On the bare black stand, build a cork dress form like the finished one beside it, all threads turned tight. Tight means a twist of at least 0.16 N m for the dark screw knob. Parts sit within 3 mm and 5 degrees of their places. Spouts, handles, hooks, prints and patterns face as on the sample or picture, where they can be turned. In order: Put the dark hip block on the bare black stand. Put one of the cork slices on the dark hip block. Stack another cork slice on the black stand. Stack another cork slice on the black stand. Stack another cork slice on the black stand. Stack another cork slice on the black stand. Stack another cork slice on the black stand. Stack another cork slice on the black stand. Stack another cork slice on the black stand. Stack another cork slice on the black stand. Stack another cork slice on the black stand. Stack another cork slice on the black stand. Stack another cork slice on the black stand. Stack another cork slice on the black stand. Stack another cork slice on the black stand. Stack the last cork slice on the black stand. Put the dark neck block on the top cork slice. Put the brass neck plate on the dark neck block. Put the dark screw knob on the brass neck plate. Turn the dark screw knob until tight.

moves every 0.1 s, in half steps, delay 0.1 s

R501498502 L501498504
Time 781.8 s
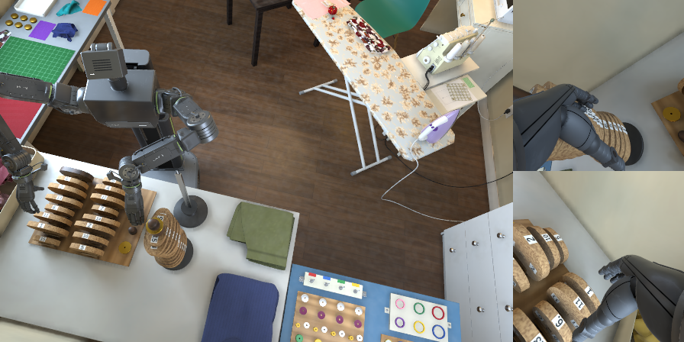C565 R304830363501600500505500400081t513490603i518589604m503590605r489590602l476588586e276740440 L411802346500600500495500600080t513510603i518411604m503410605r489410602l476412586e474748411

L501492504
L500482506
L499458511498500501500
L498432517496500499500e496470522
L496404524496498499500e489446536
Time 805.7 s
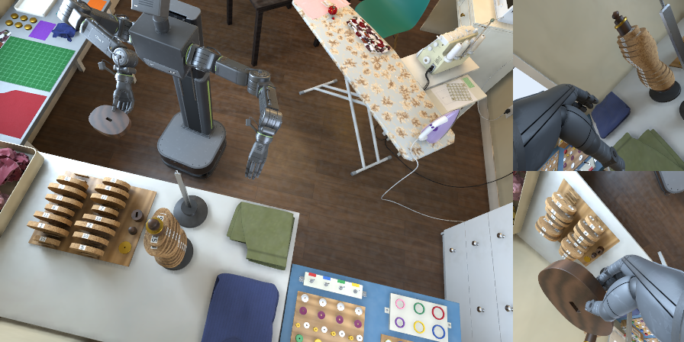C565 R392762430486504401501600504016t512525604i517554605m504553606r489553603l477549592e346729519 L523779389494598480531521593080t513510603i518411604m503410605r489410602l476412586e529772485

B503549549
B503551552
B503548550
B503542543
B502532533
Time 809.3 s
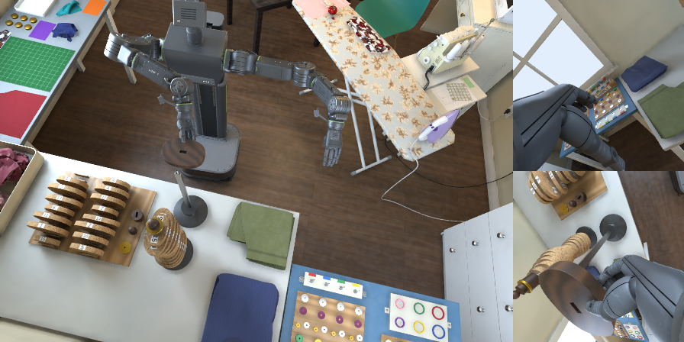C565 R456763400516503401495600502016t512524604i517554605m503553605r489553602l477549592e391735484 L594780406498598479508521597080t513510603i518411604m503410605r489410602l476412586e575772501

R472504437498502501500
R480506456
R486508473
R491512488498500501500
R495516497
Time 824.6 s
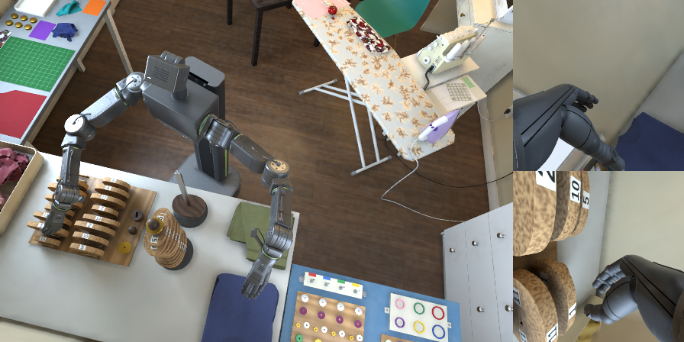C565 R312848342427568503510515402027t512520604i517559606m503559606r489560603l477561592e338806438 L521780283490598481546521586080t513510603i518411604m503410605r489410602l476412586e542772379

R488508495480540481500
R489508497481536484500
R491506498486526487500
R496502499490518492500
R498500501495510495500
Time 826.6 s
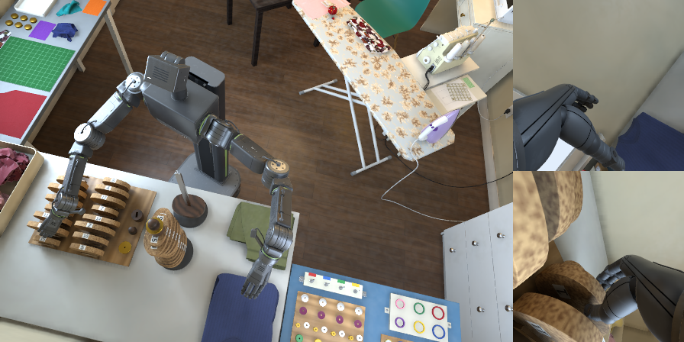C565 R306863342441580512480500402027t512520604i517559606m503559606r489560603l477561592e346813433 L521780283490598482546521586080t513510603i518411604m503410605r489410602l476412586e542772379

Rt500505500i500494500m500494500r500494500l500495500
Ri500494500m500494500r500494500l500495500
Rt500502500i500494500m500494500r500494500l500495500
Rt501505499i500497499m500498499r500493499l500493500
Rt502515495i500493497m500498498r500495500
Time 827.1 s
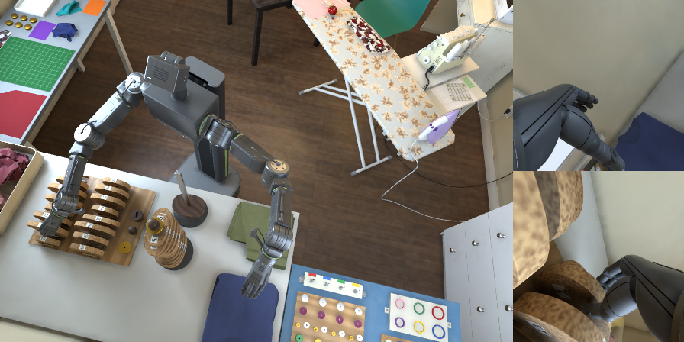C565 R306864342441580512480500402019t512521605i517553606m503553606r489553603l476555592e346813433 L521780283490598482546521586080t513510603i518411604m503410605r489410602l476412586e542772379

Rt503525491i500490496m500496497r501497499
Rt502525491i500489496r501496498
Ri499488496m500494498r501494498
Ri499488496r500495498l500499500
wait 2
R501492504
R501486504
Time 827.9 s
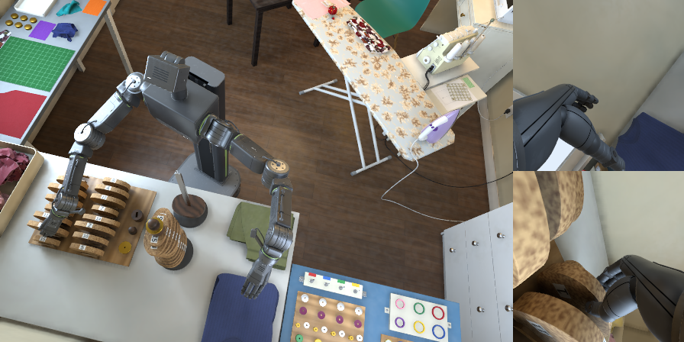C565 R306864342441580512480501402017t513524604i517553605m503553605r489553603l476549592e346813433 L521780283490598482546521586080t513510603i518411604m503410605r489410602l476412586e542772379

R501472504
R501458504501498502500
R507444504502494506500
R514436505503488512500e477472508
R526432503505482519500
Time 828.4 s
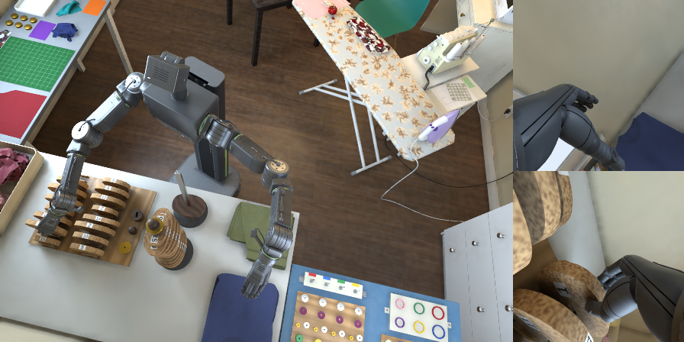C565 R306857342440579512482501402017t513524604i517553605m503553605r489552603l476549592e344811434 L521780283490598482546521586080t513510603i518411604m503410605r489410602l476412586e542772379

R532430504507474527500
R540430503510468530500
R545432506511466534500
R548436510511464534500
R553438512511464534500t500523491m501495498
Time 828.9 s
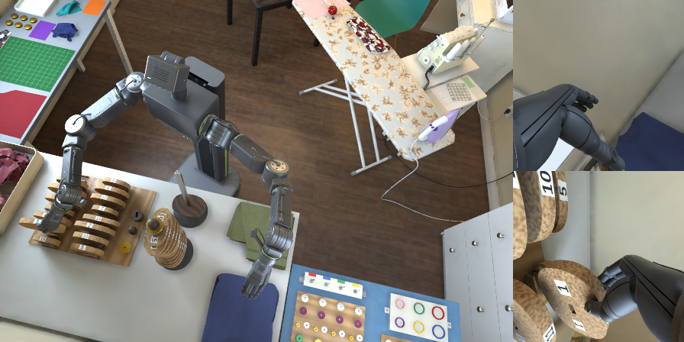C565 R313843341425566503501505400017t514524604i517553605m503553605r489552602l476549592e338806438 L521780283490598482546521586080t513510603i518411604m503410605r489410602l476412586e542772379

R554440514511464534500
R556442516512464536500
R559444517512464536500
R557444520512464536500
R557446520512462536500t499523492e483464515
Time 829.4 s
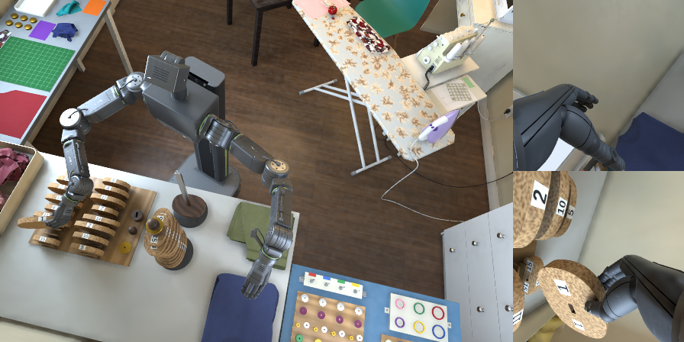C565 R324831343412546486523516404017t514524604i517554605m503553605r489552602l476549592e334802443 L521780283490598482546521586080t513510603i518411604m503410605r489410602l476412586e542772379

R557444520512462536500e484464517
R557444520511462534500e487466514
R555444520511464534500e489468513
R555442520509464535500e489466513
R555444520510464537500e491460511
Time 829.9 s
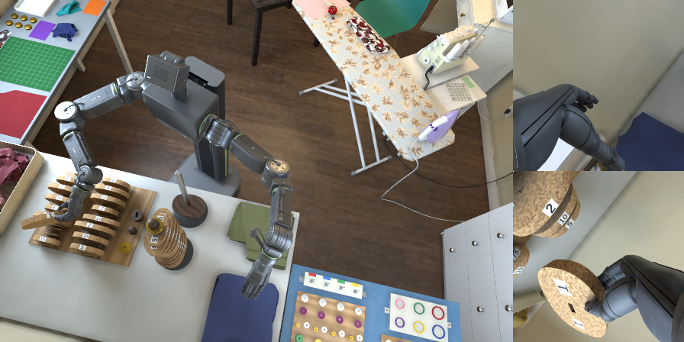C565 R335819346410526465541531414017t513524604i517553605m504553605r489552602l476549592e330795446 L521780283490598481546521586080t513510603i518411604m503410605r489410602l476412586e542772379

R555444518510464537500t498523491r501496498e491458511
R555444518512464536500e492462510
R553442519511464534500e493460512 Le497498497
R553442521511464534500e494456514
R554444523510464537500
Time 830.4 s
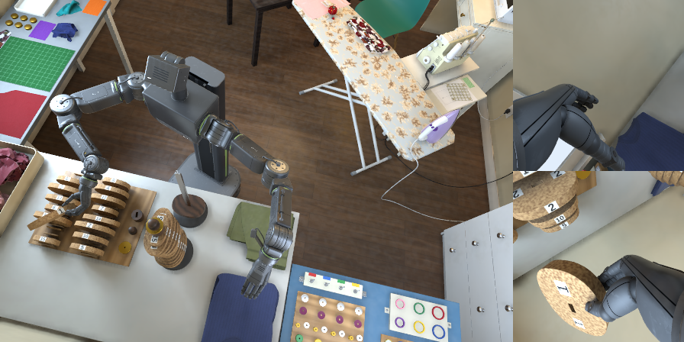C565 R346808349417507444552549429017t512524604i517553605m503553605r489553602l476549592e329787449 L521780283490598482546521586080t513510603i518411604m503410605r489410602l476412586e542772378

R555446526510462537500
R554448529512462536500
R553448533511464534500
R553448535511464534500
R553448535509464535500
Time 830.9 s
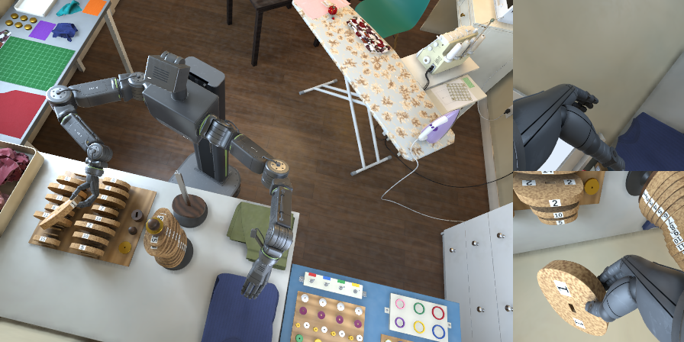C565 R358797353434494425553567448017t512524604i517553605m503553605r489553602l476549592e327778453 L521780283490598482546521586080t513510603i518411604m503410605r489410602l476412586e542772378

R553448535510462537500
R553448535510462537500
R553448533510464537500
R551448534509464535500
R553446533511464534500
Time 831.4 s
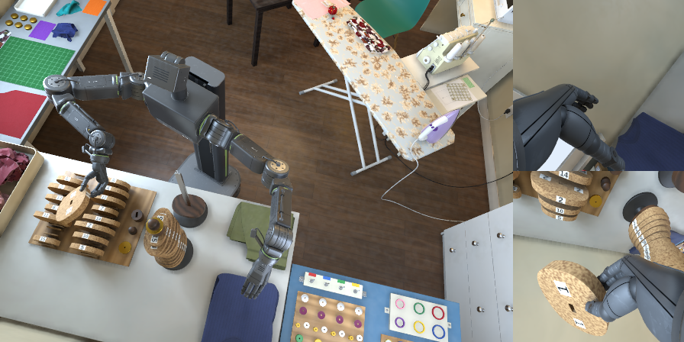C565 R370786359458486410545582466017t512524604i517553605m503553605r489553602l476549592e327769458 L521780283490598482546521586080t513510603i518411604m503410605r489410602l476412586e542772378

R551446534511462534500
R553446535510462537500
R553446533510462537500
R553444533510464537500
R553444533509464535500r501497499
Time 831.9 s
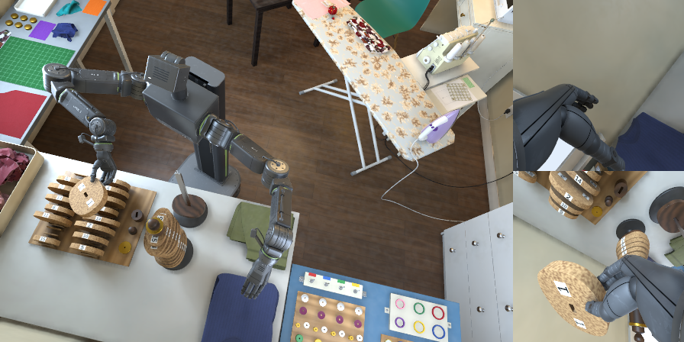C565 R381776365486487402530594483017t512524604i517553605m503553605r489553602l476549592e329758463 L521780283490598482546521586080t513510603i518411604m503410605r489410602l476412586e542772378

R553444533509464535500e522446519
R552446531509464535500
R548448531509466533500
R543454528510468528500
R533464522506476523500
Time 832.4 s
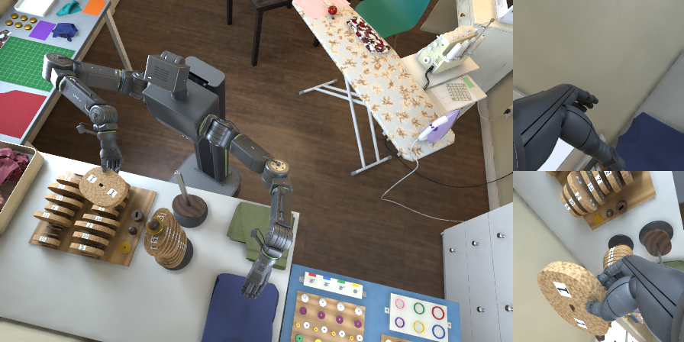C565 R392766370512494401509599495017t512524604i517553605m503554605r490553602l476549592e334748467 L521780283490598481546521586080t513510603i518411604m503410605r489410602l476412586e542772378

R523474515504482515500
R513484509
hold
hold
R499498504
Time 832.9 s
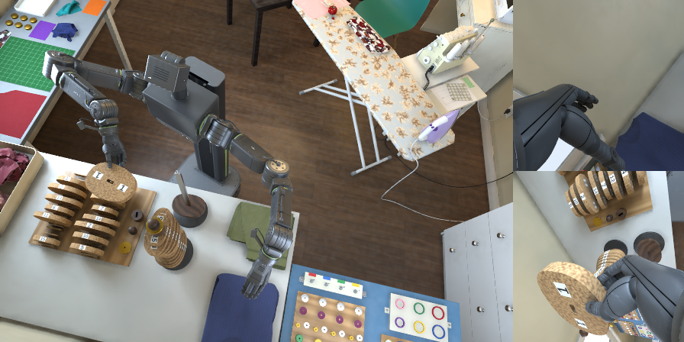C565 R397762372523498403501600499017t512524604i517553605m503554605r490553602l476549592e336745467 L521780283490598482546521586080t513510603i518411604m503410605r489410602l476412586e542772378

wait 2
B497500502
B488500507
B475501516
B461501524
B450501531
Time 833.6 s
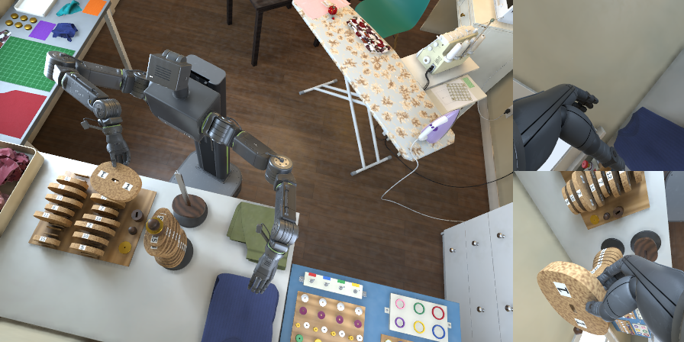C565 R402763375526499403501600499017t512524604i517553605m503554605r490553602l476549592e338744469 L530780290491598482544520588080t513510603i518411604m503410605r489410602l476412586e547772385

B441501535
Rt501523491 B437501538
R494502502500500500500 B435501540
B437500540
B441500537
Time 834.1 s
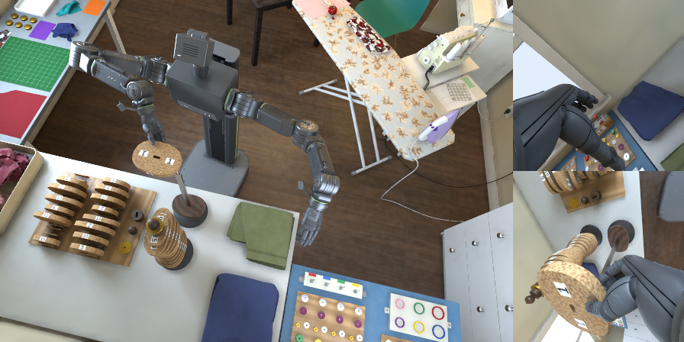C565 R433762399538498408501600499017t512524604i517554605m503554605r490553602l476549592e355745481 L570780331493598480531521593080t513510603i518411604m503410605r489410602l476412586e573772424

R496498501 B448500532
B458501526
B470501518
B484501510
hold
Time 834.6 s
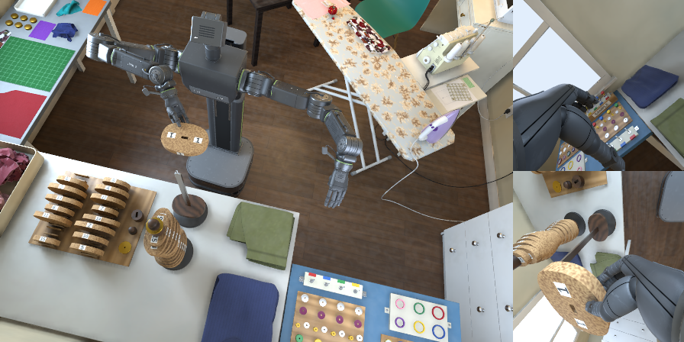C565 R451761418547498412501600498017t512524604i517554605m503554605r490553602l476549592e367745491 L595779364495598479522522595080t513510603i518411604m503410605r489410602l476412586e589772458

hold
hold
hold
hold
hold
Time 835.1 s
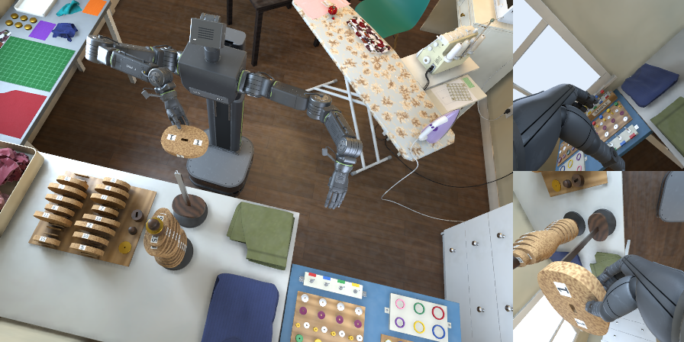C565 R451762416547499412501600499017t512524604i517554605m503554605r490553602l476549592e368745492 L595780363495598480522521595080t513510603i518411604m503410605r489410602l476412586e590772460

hold
hold
hold
hold
hold
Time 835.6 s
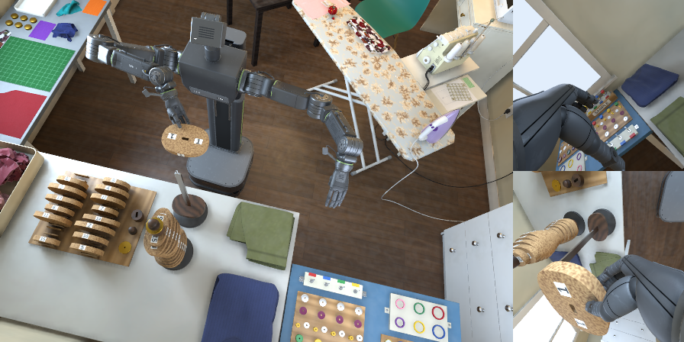C565 R451762416547499412501600499017t512524604i517554605m503554605r490553602l476549592e368745492 L595780363495598480522521595080t513510603i518411604m503410605r489410602l476412586e590772460

hold
R494500487
R488502464498500501500
R482504434497500503500
R477504415497498503500
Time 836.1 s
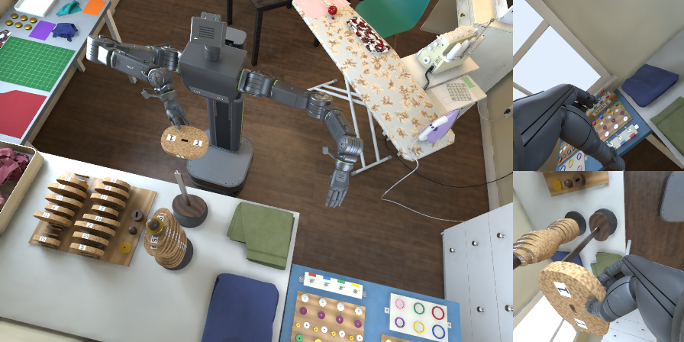C565 R451762414547498412501600499017t512524604i517554605m503554605r490553602l476549592e368745491 L595780363495598479522521595080t513510603i518411604m503410605r489410602l476412586e590772460

R476504403495498504500e518518458
R474504404495498504500e519518457
R477504415e519514462
R479504431
R485506452
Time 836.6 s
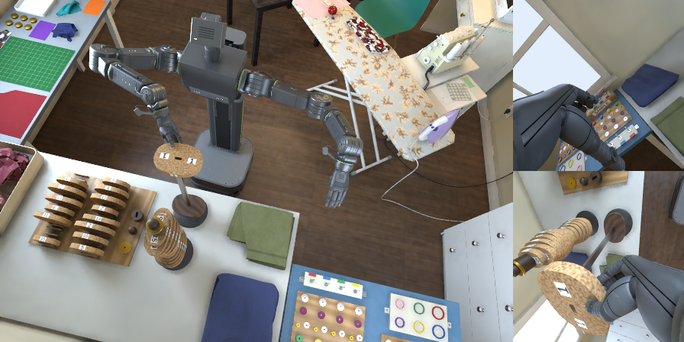C565 R446763395549498413498600497017t512524604i517554605m503554605r490553602l476549592e371749483 L595780363495598479522521595080t513510603i518411604m503410605r489410602l476412586e590772460

R490510470
R494512485
R496516495
R496520501
R497526503
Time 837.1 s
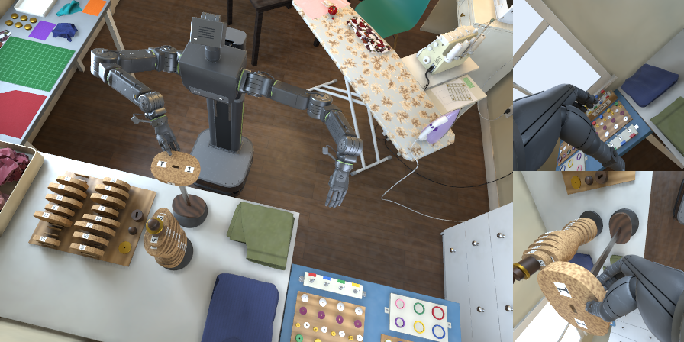C565 R445766389549498413498600496017t512524604i517554605m503554605r490553602l476549592e372751480 L595780363495598479522521595080t513510603i518411604m503410605r489410602l476412586e590772461

R497530503
R499536502t502523491r500497499
R499538504
R499538504
R499532504
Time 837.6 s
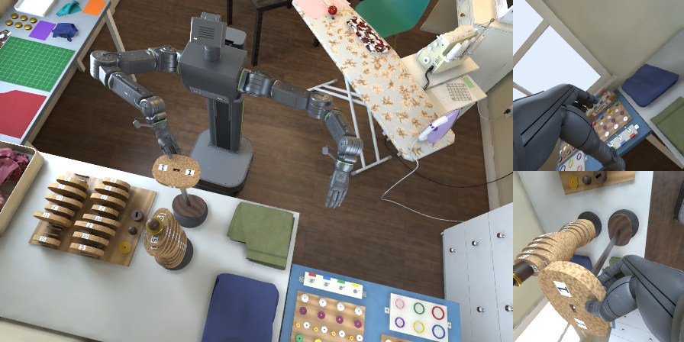C565 R445773389548497413498600496017t513525604i517554605m503554605r490553602l476549592e371753479 L595780363495598479522521595080t513510603i518411604m503410605r489410602l476412586e590772461

R499526504
R499516504
hold
hold
hold
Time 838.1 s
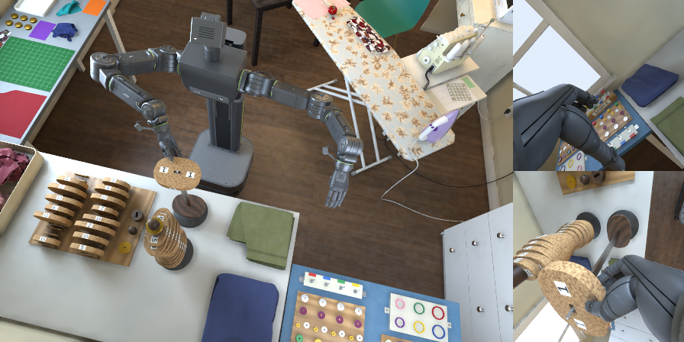C565 R445777389548497413498600496017t513525604i517554605m504554605r490553602l476549592e370755478 L595780363495598480522521595080t513510603i518411604m503410605r489410602l476412586e590772460

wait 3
R497498505
hold
hold
R497508505
R498524507e501504498
R497552505
R497580505
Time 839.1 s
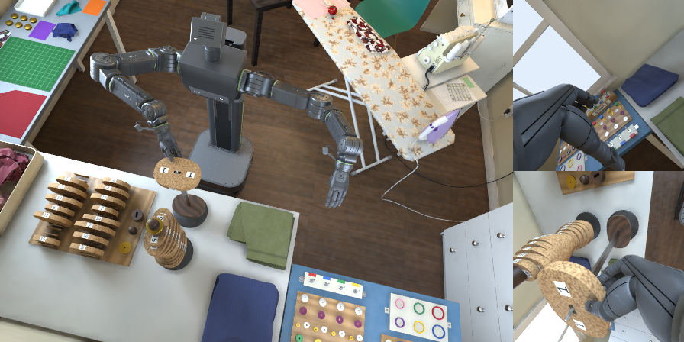C565 R445778389548497413498600496017t513525604i517554606m504554605r490553602l476549592e370756478 L595780363495598479522521595080t513510603i518411604m503410605r489410602l476412586e590772461

R497606505
R497624505
R497636505t500522491i500486495
R499642504
R500642506
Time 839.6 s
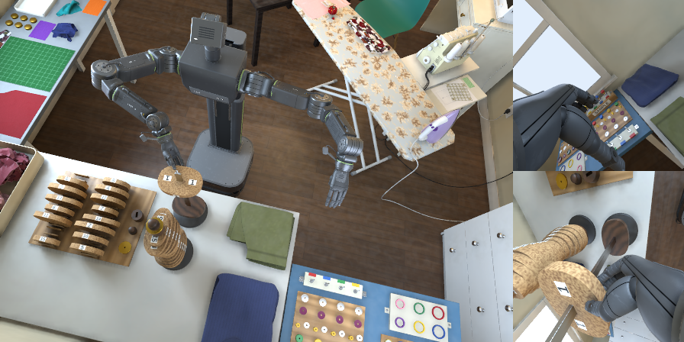C565 R445798389548497412498600496017t513525604i517554606m504554605r490553602l476549592e368765475 L595780363495598479522521595080t513510603i518411604m503410605r489410602l476412586e590772460

R500642506
R500642506
R497642505
R497642505501500502500
R497640505
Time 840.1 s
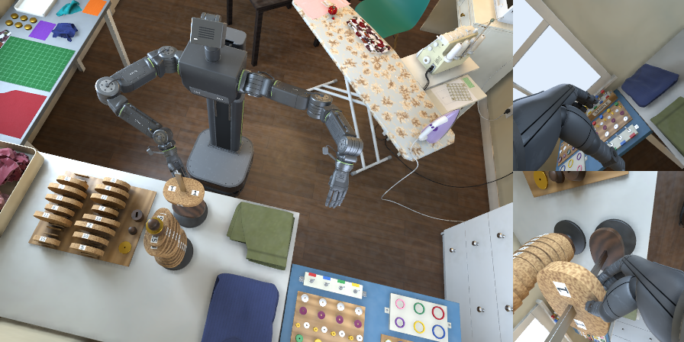C565 R445827389548497413498600496017t513524604i518554605m504554605r490553602l476549592e368784471 L595780363495598479522521595080t513510603i518411604m503410605r489410602l476412586e590772460

R500632506
R500620506
R497594505
R497568505
R497542505
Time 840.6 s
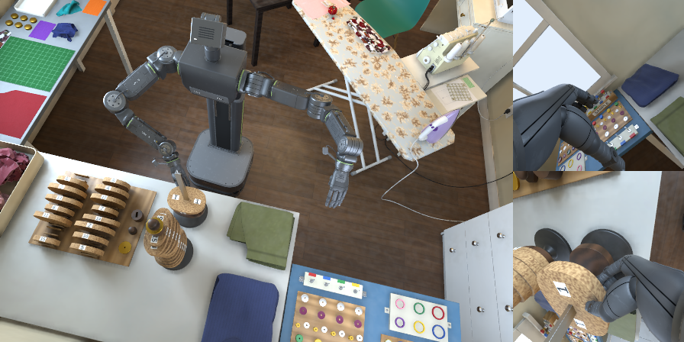C565 R445852389548498413498600496017t513524604i518554605m504554605r490553602l476549592e370803470 L595780363495598480522521595080t513510603i518411604m503410605r489410602l476412586e590772460

R499524504t500517494i499490497m500496499r500498499
R499508504510500506500t500506498i500497499m500499499r500499500
R499500502520500511500t500499500i500501500m500501500r500501500l500501500
R499492502529502517500t500499500i500501500m500501500r500501500l500502500
R499488502534502520500t500499500i500502500m500502500r500502500l500503500
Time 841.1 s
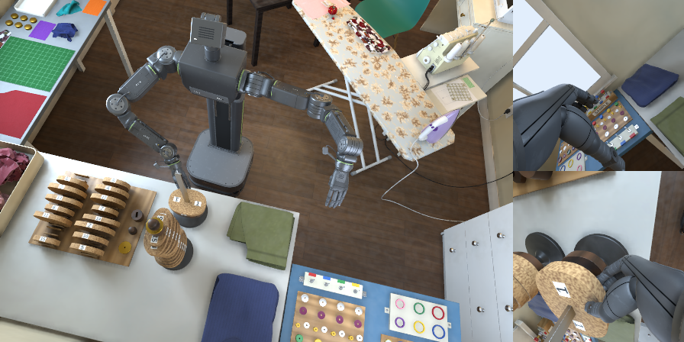C565 R445858389548502413496600500019t513523604i518555606m504555605r489554602l476549592e372804469 L595780363495598479522521595080t513510603i518411604m503410605r489410602l476412586e590772461

R499490502539502521500t500498500i500502500m500502500r500503500l500503500
R497496505539502521500t500495500i500505500m500505500r500506500l500507500
R494504508537502521500i500505499m500505499r500506500l500509500
R493510512534502520500r500504500l500509500
R492520515529502517500i500501500m500501500
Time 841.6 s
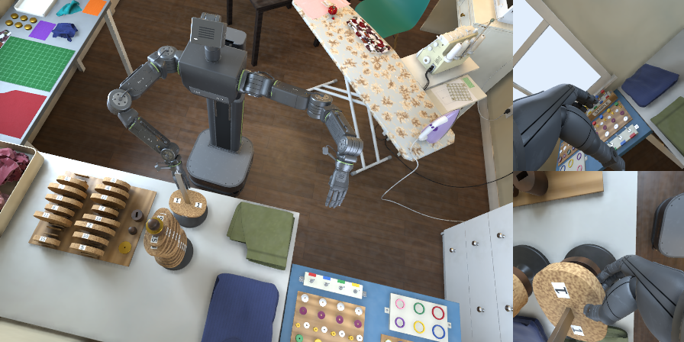C565 R445859390545530416482595524029t513519604i518560605m503560605r489561602l476557592e380786461 L595780363495598479522521595080t513510603i518411604m503410605r489410602l476412586e590772460

R489528520524502512500
R485524527517502508500l501501500
R483516538510500506500
R491506556505500503500
R502502574
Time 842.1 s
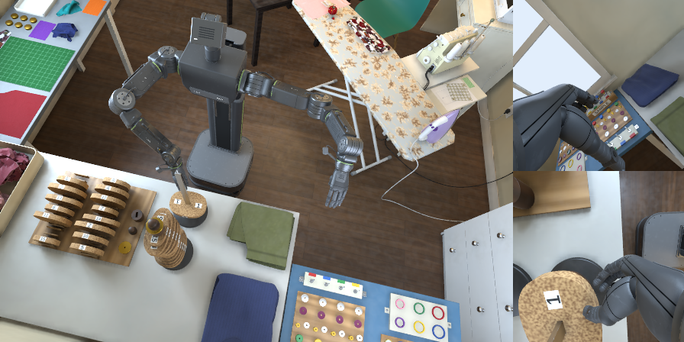C565 R442863394541546422475588539032t513517604i518562606m503561605r489562602l477563592e383783459 L595780363495598479522521595080t513510603i518411604m503410605r489410602l476412586e590772460

R511500586
R517498586
R514498565
hold
hold
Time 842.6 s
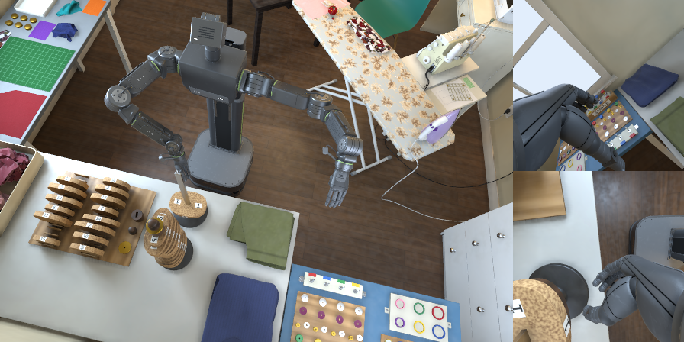C565 R444864409541547422474588540032t513517604i518562606m503561605r489562602l477563592e378782462 L595780363495598479522521595080t513510603i518411604m503410605r489410602l476412586e590772460

hold
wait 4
R498500501
hold
hold
hold
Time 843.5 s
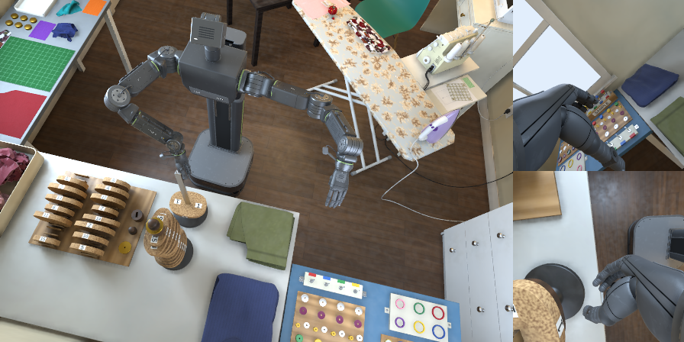C565 R444864410541548422474588540032t513517604i518562606m503561605r489562602l477563592e378782462 L595780363495598479522521595080t513510603i518411604m503410605r489410602l476412586e590772460

B501500499
B506503491
B517508477
B530514460
R498504494502500499500 B541519446
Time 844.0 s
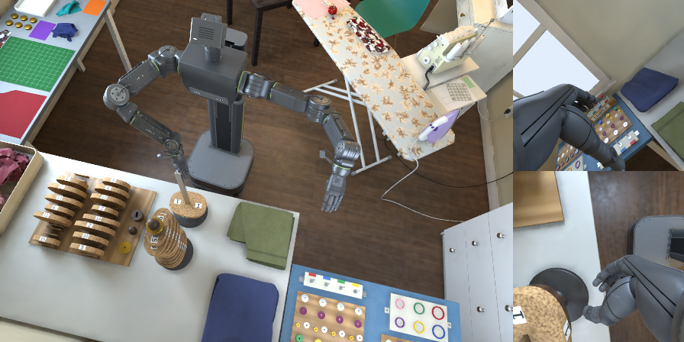C565 R440863408537547420476588540032t513517604i518562606m503561605r489562602l477563592e377783462 L589779355494598479526522594080t513510603i518411604m503410605r489410602l476412586e589772454

B548522435
B552523430
B553523429
B550522433
B543519441
